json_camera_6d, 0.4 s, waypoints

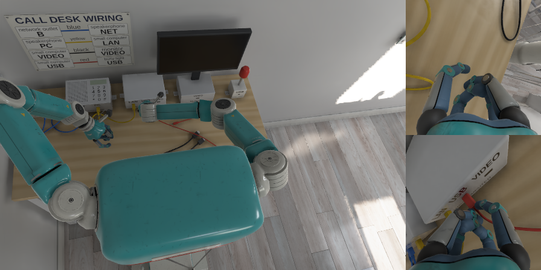R -260 -121 1316, -25 -15 96, 9 98 18, 0, tips 0 13 105, 13 0 124, 0 -15 78, -5 0 123. L -384 22 1171, 36 47 81, 92 -6 -38, 0, tips 0 -13 105, 17 0 123, 0 15 78, -17 0 123. Base. Camera 1196, 15 -44 -89
{"right": {"position": [-0.260, -0.121, 1.316], "rotation": [0.965, -0.128, 0.227, 0.088, 0.980, 0.180], "gripper": 0.000, "thumb": [0.000, 0.013, 0.105], "index": [0.013, 0.000, 0.124], "middle": [0.000, -0.015, 0.078], "ring": [-0.005, 0.000, 0.123]}, "left": {"position": [-0.384, 0.022, 1.171], "rotation": [0.131, -0.882, 0.453, 0.922, -0.059, -0.382], "gripper": 0.000, "thumb": [0.000, -0.013, 0.105], "index": [0.017, 0.000, 0.123], "middle": [0.000, 0.015, 0.078], "ring": [-0.017, 0.000, 0.123]}, "base": [0.000, 0.000, 0.000]}

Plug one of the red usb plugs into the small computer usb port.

{"right": {"position": [-0.258, -0.118, 1.316], "rotation": [0.968, -0.123, 0.220, 0.081, 0.978, 0.190], "gripper": 0.000, "thumb": [0.000, 0.016, 0.101], "index": [-0.003, 0.000, 0.115], "middle": [0.000, -0.017, 0.079], "ring": [0.013, 0.000, 0.111]}, "left": {"position": [-0.384, 0.021, 1.173], "rotation": [0.131, -0.881, 0.455, 0.922, -0.060, -0.382], "gripper": 0.000, "thumb": [0.000, -0.016, 0.102], "index": [0.017, 0.000, 0.123], "middle": [0.000, 0.017, 0.079], "ring": [-0.017, 0.000, 0.123]}, "base": [0.001, 0.000, 0.000]}
